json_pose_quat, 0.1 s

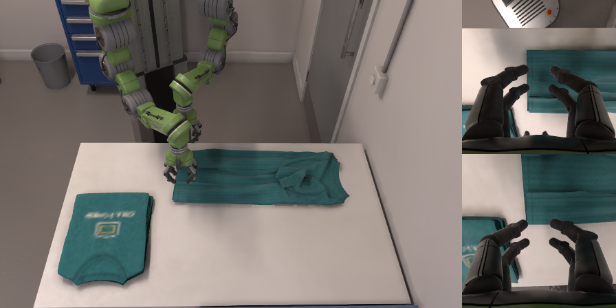R 465 -169 127, 0 0 -100, 53 85 0, 35, tips 18 -25 147, 18 26 147, -18 26 147, -18 -25 147. L 296 -59 126, 0 0 -100, 53 85 0, 34, tips 18 25 147, 18 -25 147, -18 -25 147, -18 25 147. Base. Camera 1350 -548 1336, -55 37 -75, 53 85 3
{"right": {"position": [0.465, -0.169, 0.127], "rotation": [0.001, 0.276, 0.961, 0.000], "gripper": 0.035, "thumb": [0.018, -0.025, 0.147], "index": [0.018, 0.026, 0.147], "middle": [-0.018, 0.026, 0.147], "ring": [-0.018, -0.025, 0.147]}, "left": {"position": [0.296, -0.059, 0.126], "rotation": [0.000, 0.276, 0.961, 0.000], "gripper": 0.034, "thumb": [0.018, 0.025, 0.147], "index": [0.018, -0.025, 0.147], "middle": [-0.018, -0.025, 0.147], "ring": [-0.018, 0.025, 0.147]}, "base": [0.000, 0.000, 0.000]}

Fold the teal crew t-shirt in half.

{"right": {"position": [0.463, -0.170, 0.117], "gripper": 0.036, "thumb": [0.018, -0.026, 0.147], "ring": [-0.018, -0.026, 0.147]}, "left": {"position": [0.296, -0.059, 0.116], "rotation": [0.001, 0.275, 0.961, -0.001], "gripper": 0.035}}
